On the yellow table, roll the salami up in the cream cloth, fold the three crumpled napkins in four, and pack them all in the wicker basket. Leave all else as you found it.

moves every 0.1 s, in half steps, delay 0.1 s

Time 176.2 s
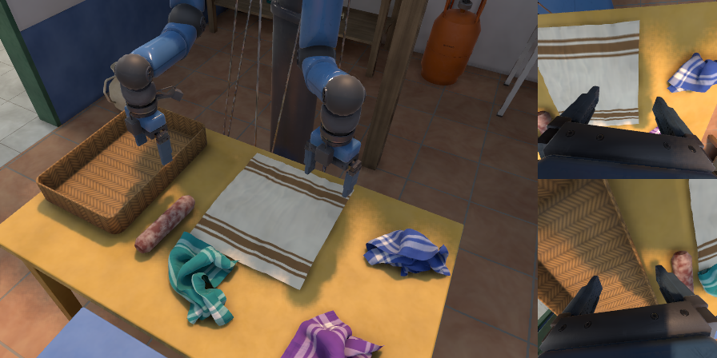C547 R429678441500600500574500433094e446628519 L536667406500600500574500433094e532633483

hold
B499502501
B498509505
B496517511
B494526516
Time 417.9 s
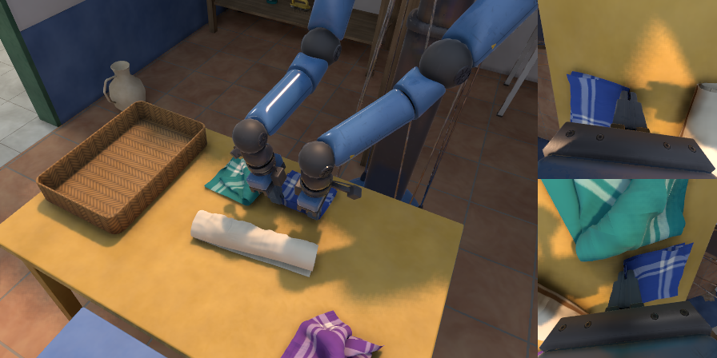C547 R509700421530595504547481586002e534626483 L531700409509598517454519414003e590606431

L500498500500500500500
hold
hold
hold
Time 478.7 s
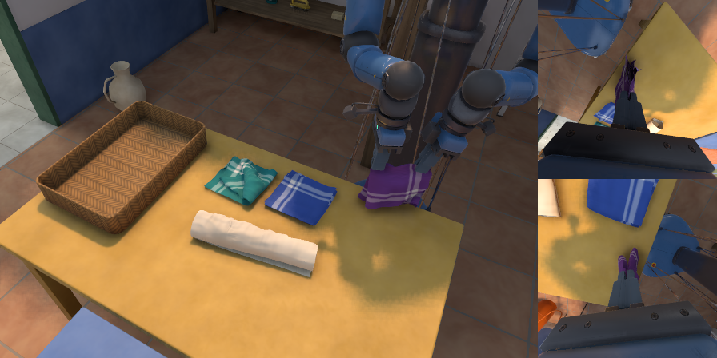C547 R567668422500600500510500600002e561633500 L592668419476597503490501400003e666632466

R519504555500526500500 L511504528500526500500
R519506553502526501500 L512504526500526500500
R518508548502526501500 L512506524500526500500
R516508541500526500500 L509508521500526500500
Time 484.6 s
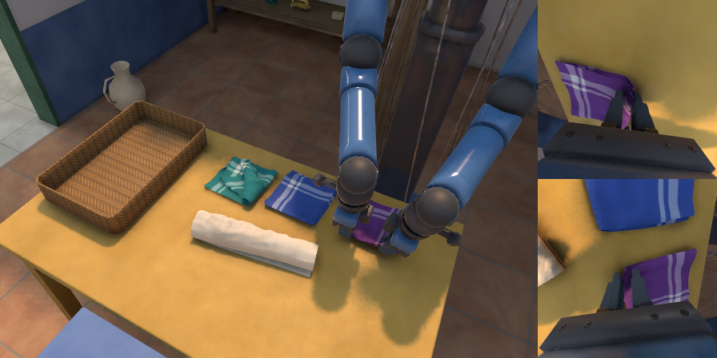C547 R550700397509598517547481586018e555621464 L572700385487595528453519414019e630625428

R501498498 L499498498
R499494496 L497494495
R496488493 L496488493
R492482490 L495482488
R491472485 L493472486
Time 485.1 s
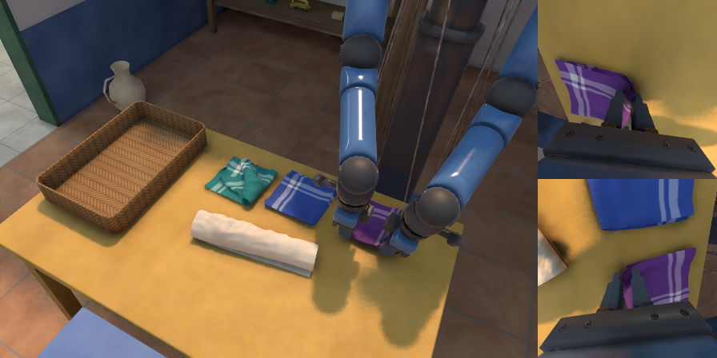C547 R550698396509598517547481586018e554620462 L571698384487595528453519414019e629624427

R490462483 L492462483
R491446485 L491446485
R494434490 L492434490
R497434495 L497436495
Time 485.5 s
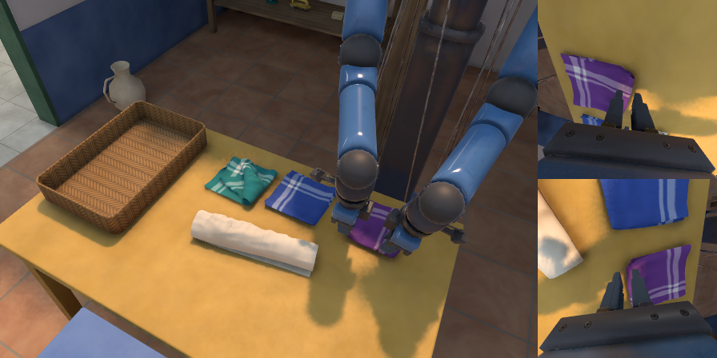C547 R548688392509598516547481586018e554619461 L570688380487595528453519414019e628623425

R500444500 L500446500
R502468501 L501468502
hold
R500500500 L500500500
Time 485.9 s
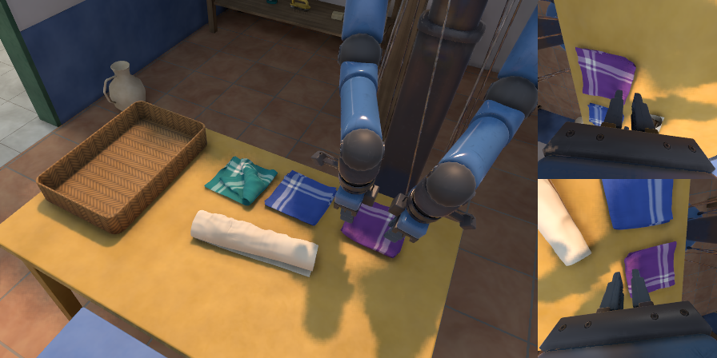C547 R548678392509598516547482586018e554619461 L570678380487595527453519414019e628623425

hold
hold
hold
B502497500
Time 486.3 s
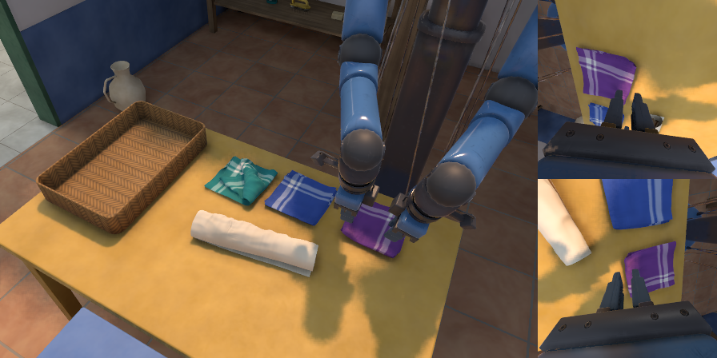C547 R547678392509598517547481586018e554619461 L570679380487595528453519414019e628623425

B505489500
B509478500
B512467500
L489500501501500498500 B516457500
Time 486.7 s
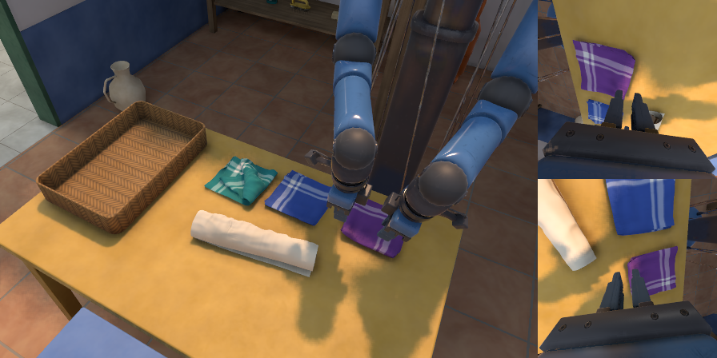C547 R539678393508598517547481586018e545619462 L561679381487595528453519414019e619623426

B519449500
L495500503 B522444500
B523442500
B523442500
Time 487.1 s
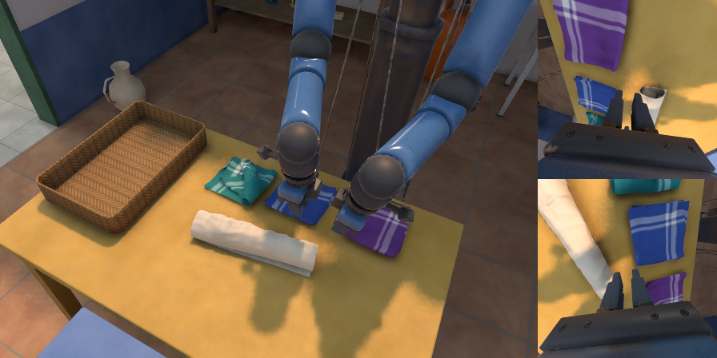C547 R512678397509598516547481586018e519619466 L534679385488595528453519414019e593623430

B522444500
B520448501
B517454500
B514463500
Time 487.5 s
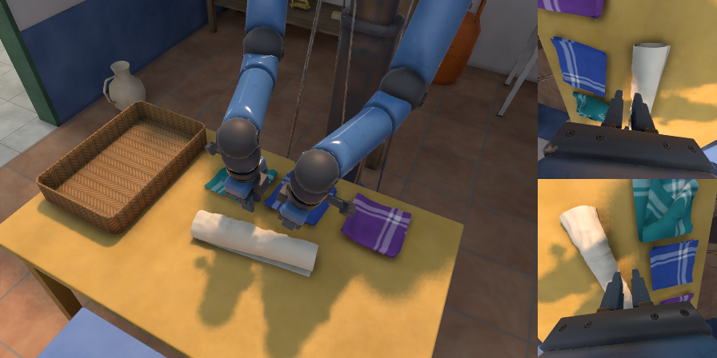C547 R487679400509598517547481586018e494619469 L509679388488595528453519414019e568623433

B511472500
B507483500
hold
hold
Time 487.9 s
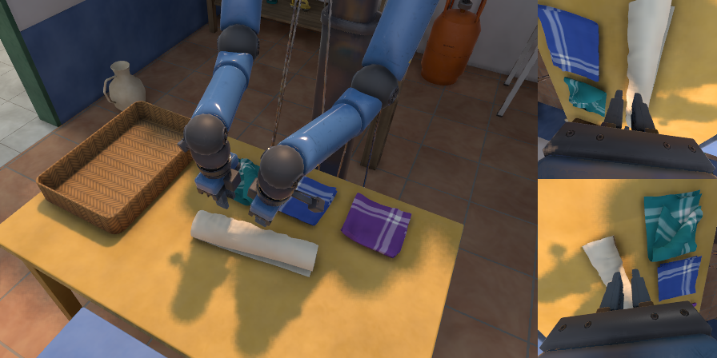C547 R478679401509598516547481586018e485619471 L500679389488595528453519414019e559623434

hold
hold
hold
hold
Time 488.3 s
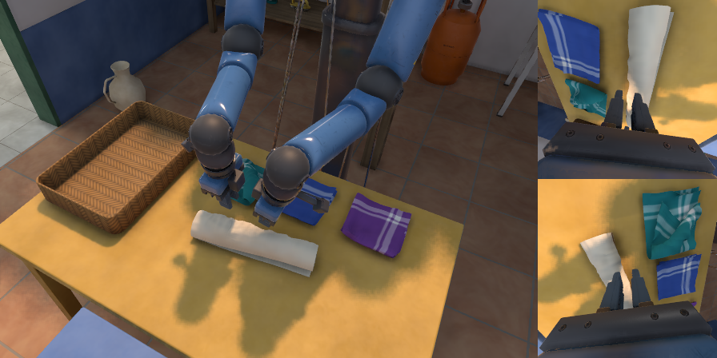C547 R480678401508598517547481586018e485619470 L502679389487595528453519414019e560623434

hold
hold
hold
R502498501500502500504 L504498501
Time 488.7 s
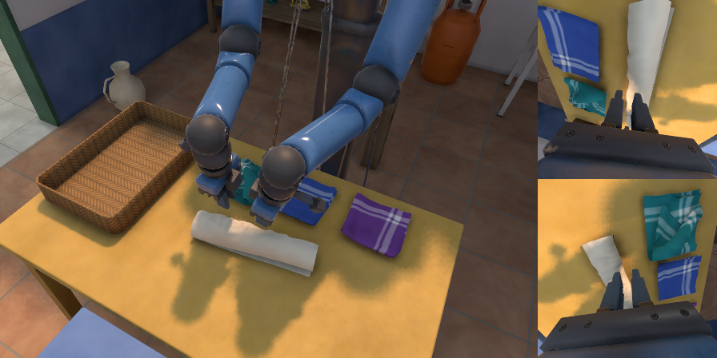C547 R479678401509598517547481586018e485619471 L501679389488595528453519414019e559623434

R502500499497516503500 L510498501496494501500
R502500499497530505507 L518496503494488500503
R503500497497534505500 L524494504492488500500
R505498495497536505509 L530494504492488500504
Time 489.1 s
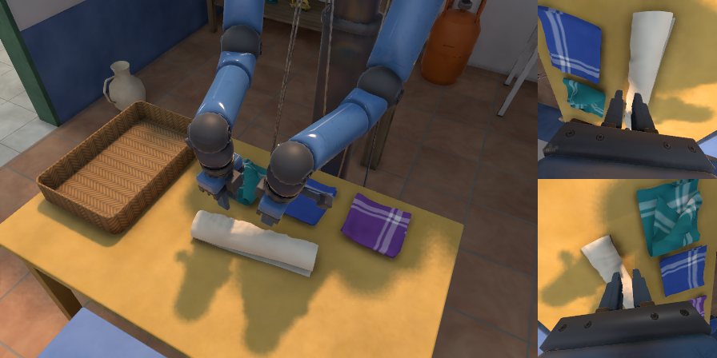C547 R479678400508599513563485576025e485620472 L504678390486596523459515410021e563625438

R507500496496536507500 L534492505491486502500
R507500496496536507503 L536492503491486502500
R505500495494536507500 L540492504492488500500
R505500495495536505503 L540492506492488500503
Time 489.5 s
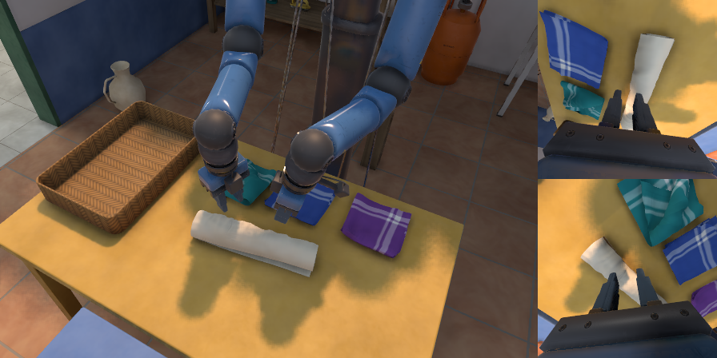C547 R481678399506600507582491556033e487622474 L513676390483597515468509406023e570629445

R505500497497536505500 L540492506492488500500
R505498495497536505504 L542492507492486500500
R506498493496534507500 L542492507491486502500
R505498495496534507503 L540492506491488502503
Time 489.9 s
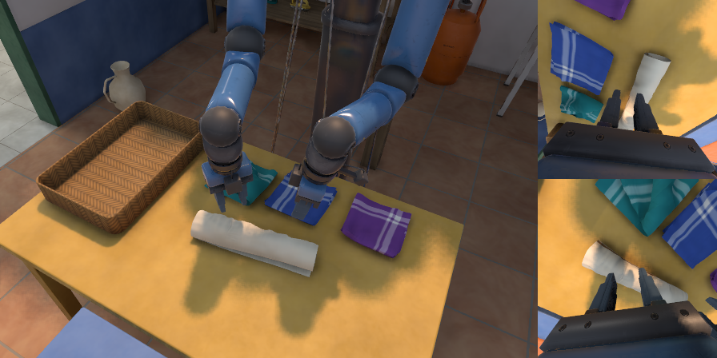C547 R482678398503600503595496531040e488622476 L522674392481598506478502402026e577632453

R507500496495536505500 L535494507492488500500
R505500495497536505504 L533496509494486498500
R505500495499536504500 L531496508496486499500
R507500496500536500503 L531496508498486499500
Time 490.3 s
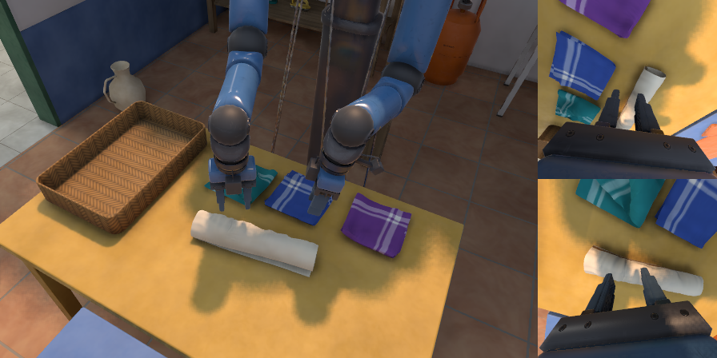C547 R483678397499600500600500504047e489623477 L529673394481598500488497401029e582633460

R507500496498536499500 L530496510498484499500
R506500493498536499504 L530496512498484499503
R506500493500536500500 L530494512500484500500
R506500491500536500503 L530496512500486500505
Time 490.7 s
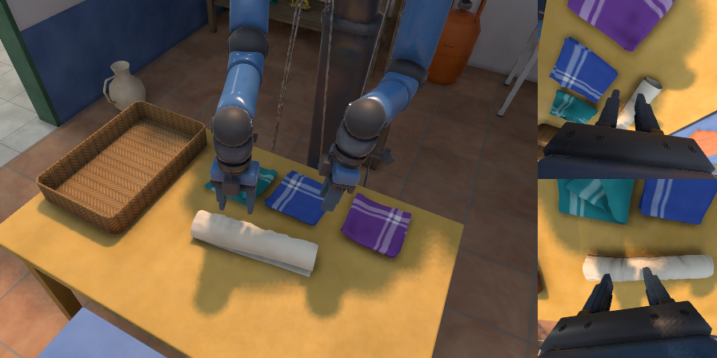C547 R485679396500600500597500476054e489622476 L536672396481598496501496400029e586633466

R506502491500536500500 L528496512498486499500
R506502491500538500504 L528496510498484499500
R506500491500538500500 L528498510498484499500
R506500491500536500503 L526498511499484498500
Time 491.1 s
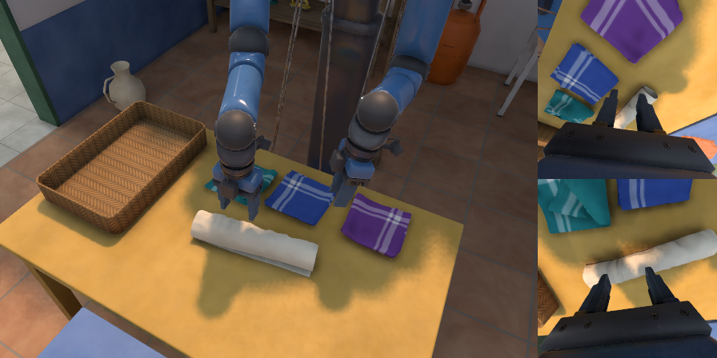C547 R486679394500600500586500449060e490621474 L542672398481598493512495401034e589633471

R506502491500536500500 L524496512501486498500
R506502491500536500503 L522496510500486500504
R506500491500536500500 L520498509498484499500
R506502493500536500503 L518500509498484499500
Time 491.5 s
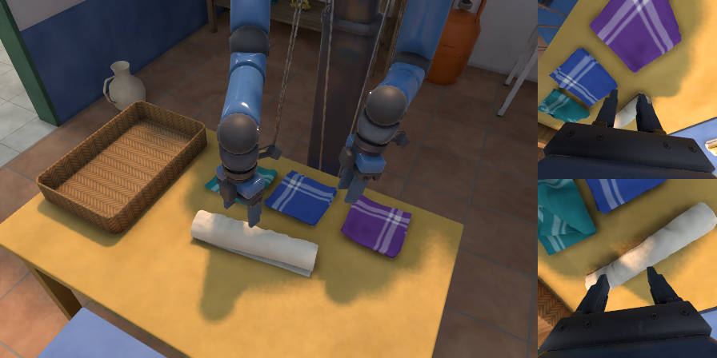C547 R487679392500600500569501427066e490620471 L547671401483598490524494403037e591632476

R505504495500536500500 L516500508498486499500
R508502494498536499503 L515500506498488499500
R508502492498536499500 L514500508498490499500
R508504492500536500503 L514500508498490499500
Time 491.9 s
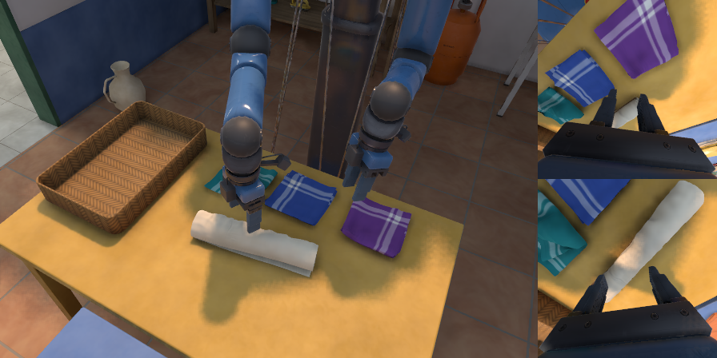C547 R489680390500600500546500411072e491619470 L551671402485598487533493406038e593632480

R508506494500536500500 L513500507499490498503
R508506494500536500503 L513500507501490498500
R508506494500536500500 L511498505500490500500
R508506492500536500500 L511498505498490499500
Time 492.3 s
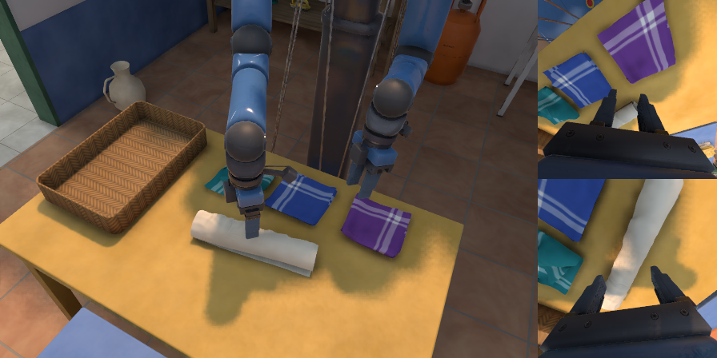C547 R491682389500600500519500402078e492618468 L554671404486598486541492409040e594631483

R508506494500536500500 L511500507498490499500
R506506493498536499505 L509500506498490499500
R505506495500536500500 L509500504498490499500
R505504495500538500503 L507500504498490499500
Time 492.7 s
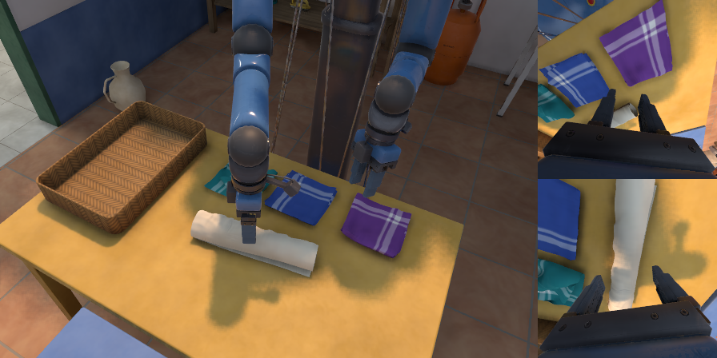C547 R492683387500600500491500400083e492617467 L556671405488598483548491413041e595631486

R505504495500536500500 L505500503499490498500
R503504497500534500500 L505500503499492498500
R502500499500520500500 L504500501500496500500
R500500500500506500500
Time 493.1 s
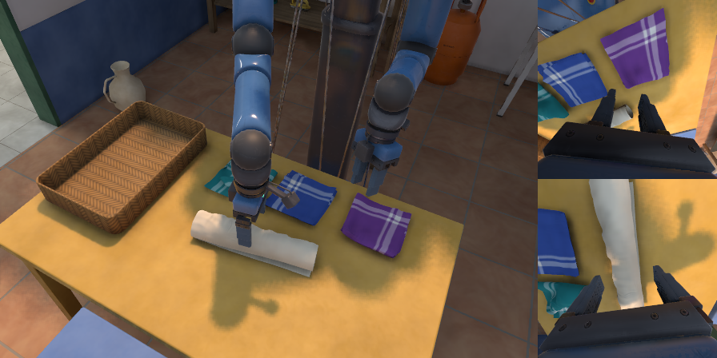C547 R493684387500600501468500405086e493616466 L557671405490598482552490415041e596630487

R500500500
hold
R500502500
R500512500
R499524502498500499500
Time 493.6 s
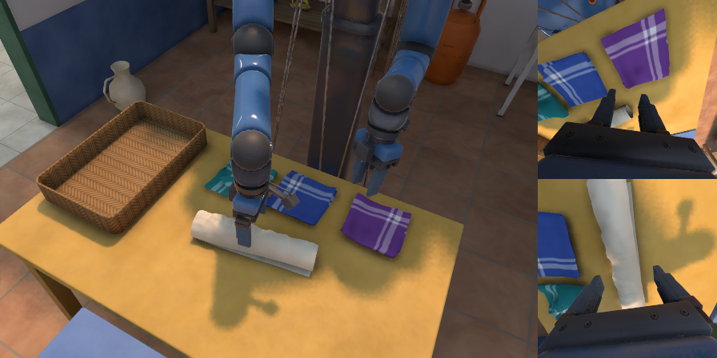C547 R493685387500600501468500405086e493616465 L557671405490598482552490415041e596630487

R499536502
R499544502
R499546502
R501544504500500500497
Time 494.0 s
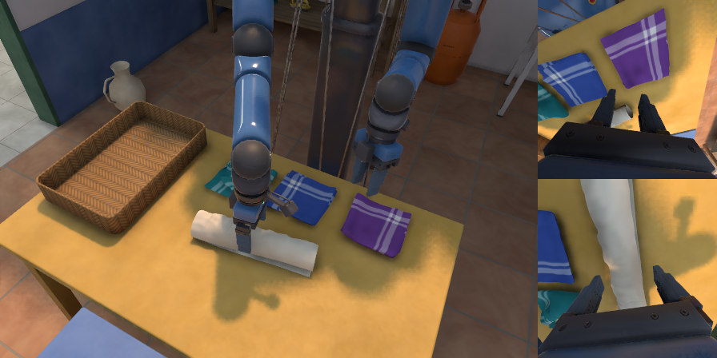C547 R493693387500600500468500405086e492615464 L557671405490598482552490415041e596630487

R501538502
R500528500
R500514500
hold
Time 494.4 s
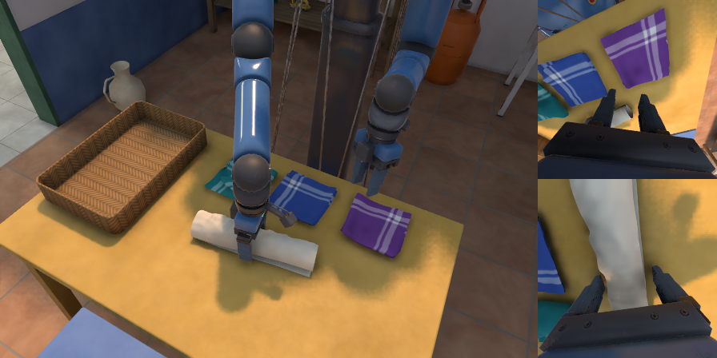C547 R493701387500600500468500405083e492613462 L557671405490598482552490415041e596630487

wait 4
R500500500500500500496
hold
hold
hold
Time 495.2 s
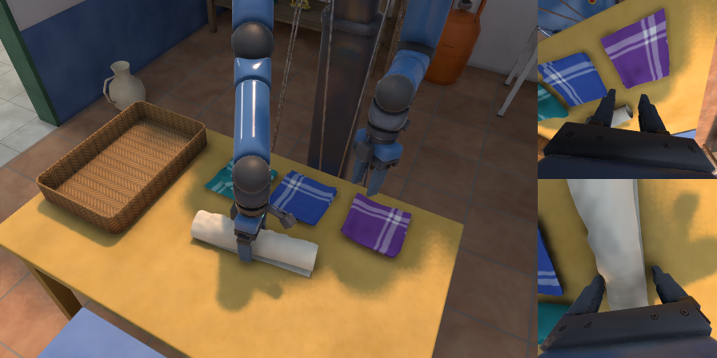C547 R493701387500600500468500405082e493613462 L557671405490598482552490415041e596630487

R500498500500500500496
hold
R499500502500500500496
hold
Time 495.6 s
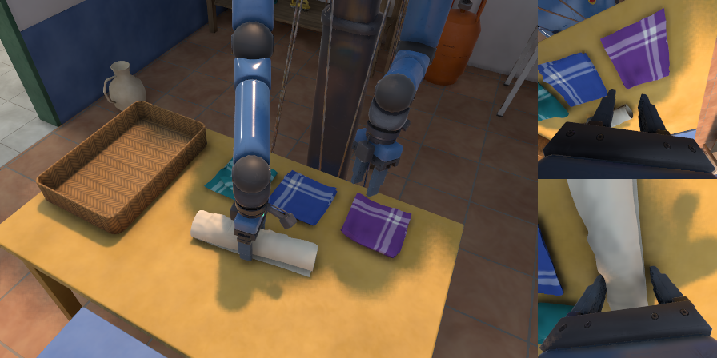C547 R493701387500600500468500405071e492614462 L557671405490598482552490415041e596630487

R500500500500500500496
hold
R500500500498500499496
hold
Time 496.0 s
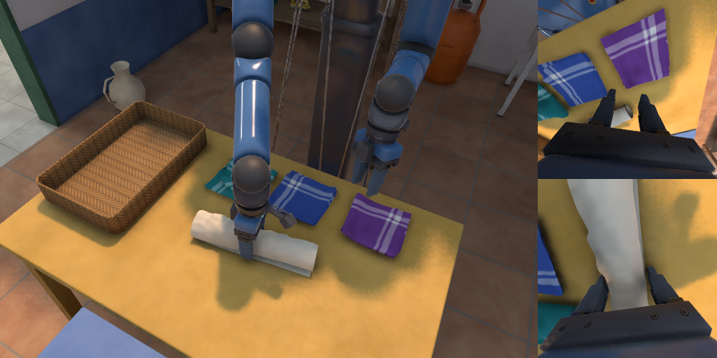C547 R493701387500600500468500405063e492614462 L557671405490598482552490415041e596630487

R500500500500500500496
R500498500
R500498500500500500497
hold
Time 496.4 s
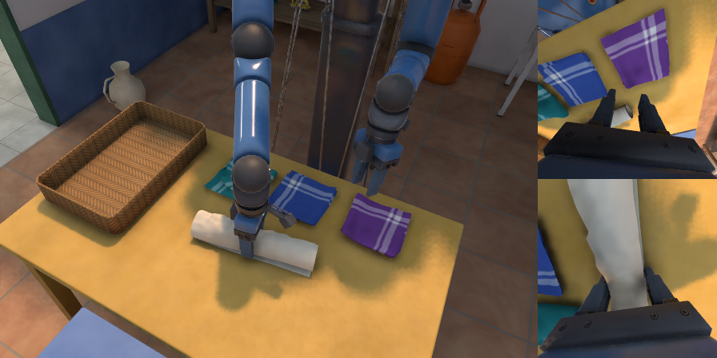C547 R493701387500600499468499405056e492614463 L557671405490598482552490415041e596630487

R500500500500500500496
hold
R500500500500500500496
hold
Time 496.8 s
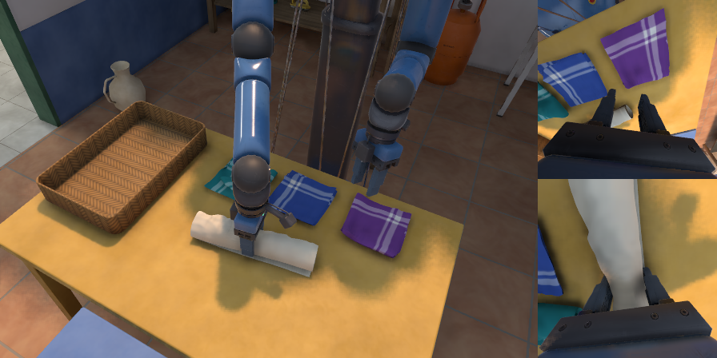C547 R493701387500600499468499405049e492614462 L557671405490598482552490415041e596630487

R500500500500500500496
hold
R500500500500500500496
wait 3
R499486502500498500500
R499470502
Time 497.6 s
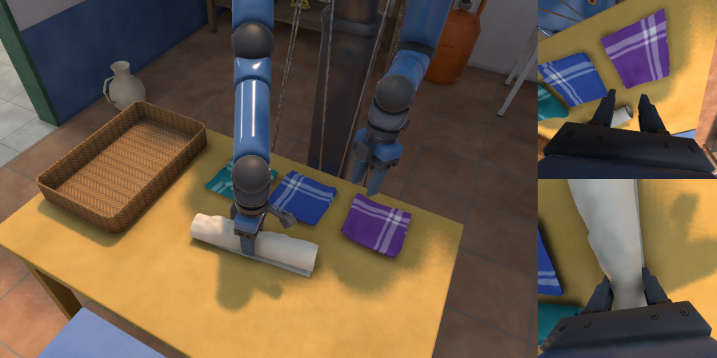C547 R493701387500600499468499405048e492615463 L557671405490598482552490415041e596630487

R498460501502496501496
R497454503
R497452505500494500500
R497456505500490500500
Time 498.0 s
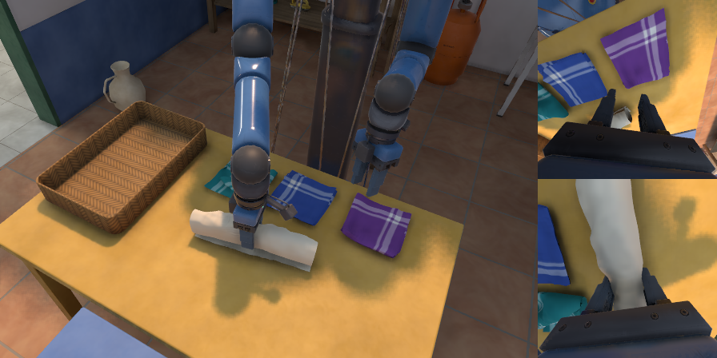C547 R492692388500600500470500405047e492617467 L557671405490598482552490415041e596630487

R492460508500484500500
R484464514500476500500
R476466521500472500500
R470466527502470501500
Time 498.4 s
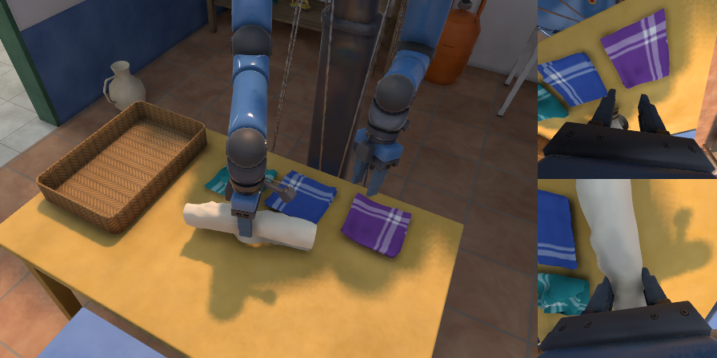C547 R490684390500600500485500401047e491620471 L557671405490598482552490415041e596630487

R463466532502470501500
R460470535500472500500
R459476537500472500500
R460482535500472500500
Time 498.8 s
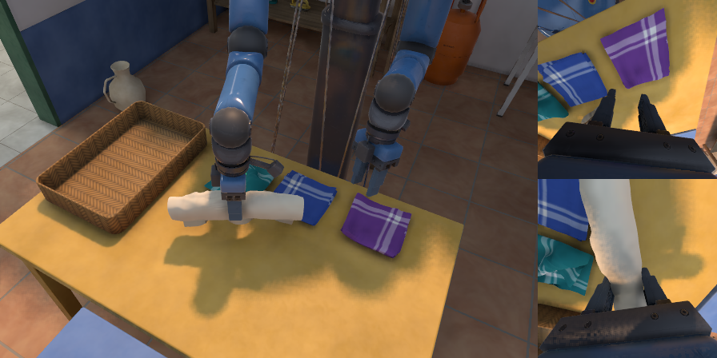C547 R481677397500600500507500400047e488624478 L557671405490598482552490415041e596630487

R462488533500472500500
R465492532502472501500
R465494532502470501500
R462496533500470500500
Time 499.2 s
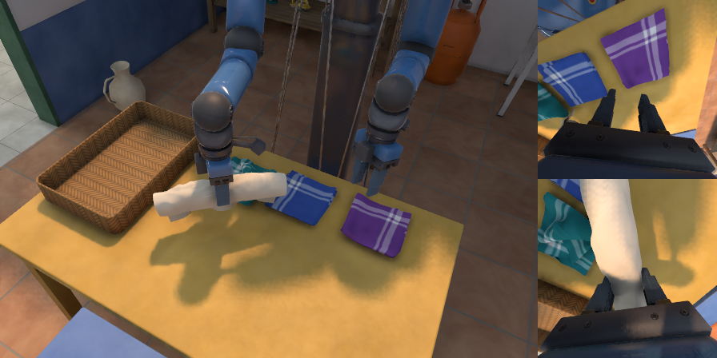C547 R473675405500600500529500404047e486626484 L557671405490598482552490415041e596630487

R462496535500472500500
R462496535499472502500
R462496535499472502500
R461498537500472500500
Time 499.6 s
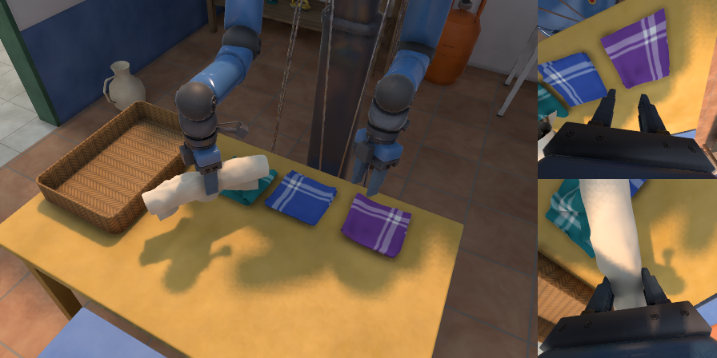C547 R464675412500600500550500413047e484628490 L557671405490598482552490415041e596630487

R462498535500470500500
R462498535502470501500
R465496532502472501500
R467496531500472500500
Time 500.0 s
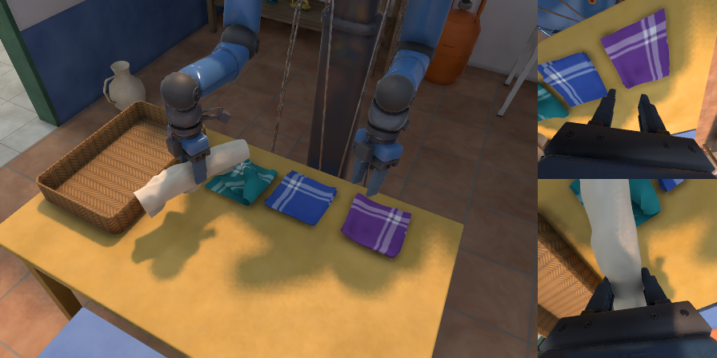C547 R456675420500600500568500427047e483629494 L557671405490598482552490415041e596630487

R470498527500472500500
R475498524500472500500
R478496521499470502500
R483496516499472502500
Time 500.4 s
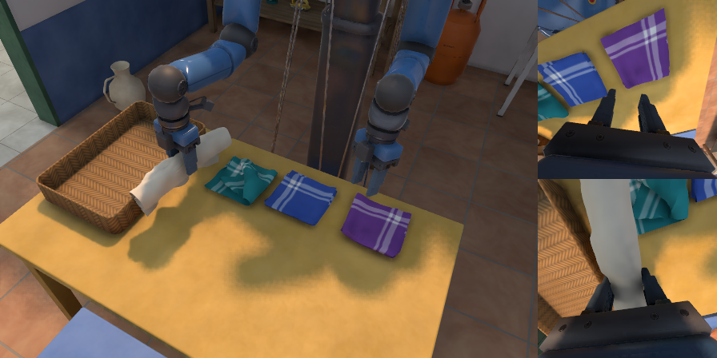C547 R449674426501600500583500444047e482630498 L557671405490598482552490415041e596630487

R491498510500484500500
hold
hold
hold
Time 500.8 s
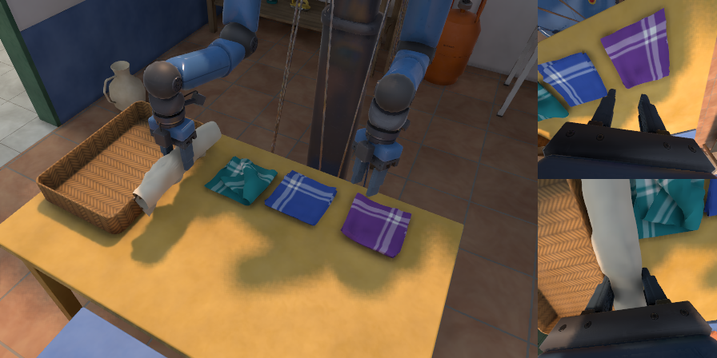C547 R448675428500600500588500452047e482630498 L557671405490598482552490415041e596630487

hold
hold
hold
hold
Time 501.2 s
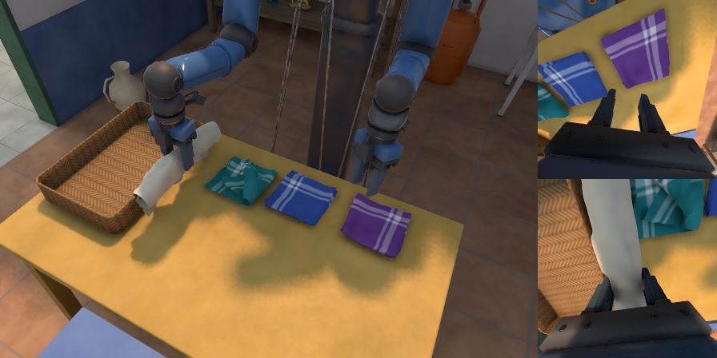C547 R448675428500600500588500452047e482630498 L557671405490598482552490415041e596630487

hold
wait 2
R485502509
R468506518
R454508525
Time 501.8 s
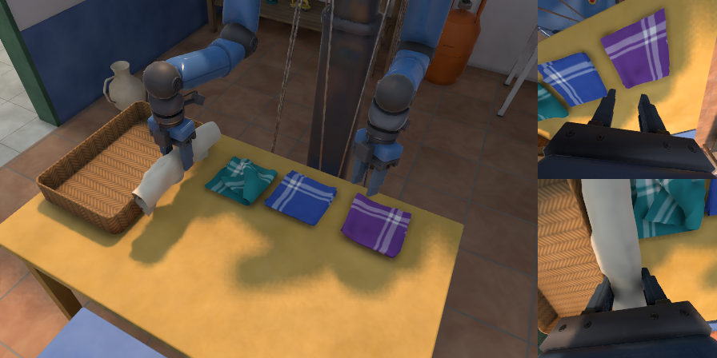C547 R445675429500600500588500452047e481630499 L557671405490598482552490415041e596630487

R449510528
R449508528
R452506527501500502500
R452504527
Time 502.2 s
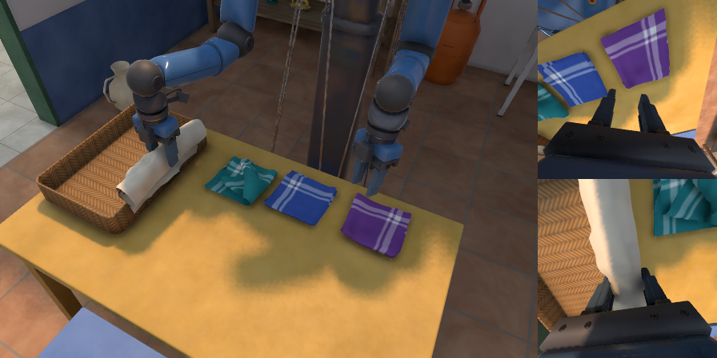C547 R434678435500600500588500452047e479630500 L557671405490598482552490415041e596630487

R452504527
R454506525
R458510524
R465518522
